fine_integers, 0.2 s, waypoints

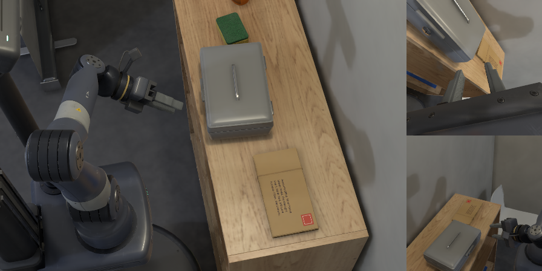R 288 164 142, 81 -28 -51, 39 -38 84, 38. Camera 270 -680 1554, 5 47 -88, 98 -18 -4
28784,16391,14195,19542,10802,8565,3835

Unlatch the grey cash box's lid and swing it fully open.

29304,18539,12269,17971,11644,9181,3835
